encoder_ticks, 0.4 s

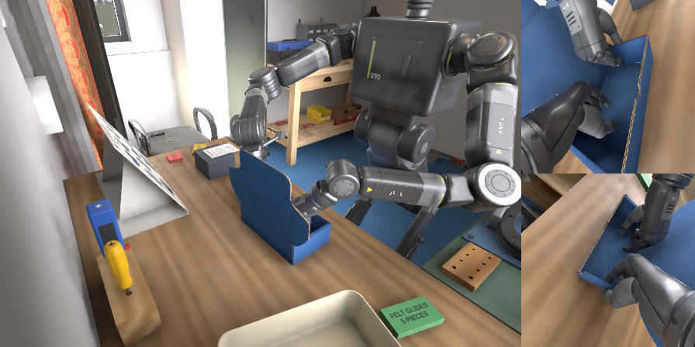R joints 66 18 -82 67 81 -68 -42, 496 -57 38, 0 -34 -94, 2 94 -34, 0, tips 16 37 123, 16 56 123, 7 44 64, -10 43 57, -21 41 52. L joints 38 28 -52 89 48 -56 -5, 492 80 18, 1 0 -100, -68 73 -1, 16, tips 15 -25 124, 15 -69 125, 7 -44 74, -10 -40 66, -21 -39 59. Torso joints 371. Base. Camera 897 515 553, -50 -70 -51, -82 58 0
2804,2250,1114,2812,2965,1270,1567,0,16,37,123,16,56,123,7,44,64,-10,43,57,-21,41,52,2478,2370,1456,3058,2597,1407,1996,16,15,-25,124,15,-69,125,7,-44,74,-10,-40,66,-21,-39,59,371,0,0,2048

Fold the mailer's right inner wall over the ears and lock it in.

2738,2318,1199,2838,3057,1344,1450,0,22,76,100,23,24,103,7,45,63,-11,43,56,-21,41,51,2465,2370,1450,3041,2597,1427,1981,19,13,-23,125,15,-70,126,6,-44,73,-10,-40,66,-21,-39,59,370,0,0,2048
